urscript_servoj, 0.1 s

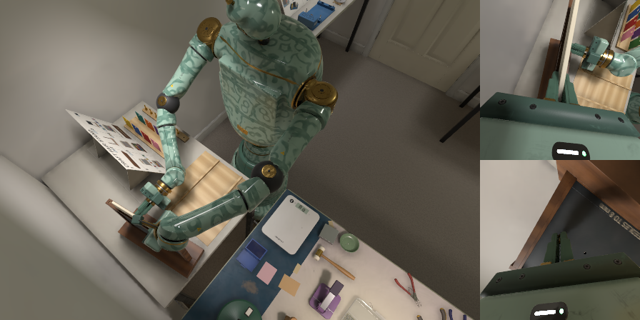R joints 62 8 -97 57 -15 -62 86, 678 -52 125, 99 5 -16, -15 67 -73, 5. L joints 91 14 -84 35 139 -83 141, 670 98 275, 14 -57 -81, -97 -23 -1, 8. Torso joints 376. Base. Camera 668 477 1156, -36 -34 -87, -68 73 0
servoj([1.0826, 0.1404, -1.6966, 0.9880, -0.2618, -1.0878, 1.4951]) # right
rq_move(244) # right
servoj([1.5814, 0.2482, -1.4718, 0.6031, 2.4237, -1.4404, 2.4635]) # left
rq_move(237) # left
set_torso([0.376])
set_base([0.000, 0.000, 0.0000])

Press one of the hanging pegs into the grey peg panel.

servoj([1.0927, 0.1120, -1.7040, 0.9238, -0.2758, -1.0448, 1.5045]) # right
rq_move(254) # right
servoj([1.5648, 0.2263, -1.4682, 0.5581, 2.4264, -1.4427, 2.4380]) # left
rq_move(255) # left
set_base([0.000, 0.000, 0.0002])
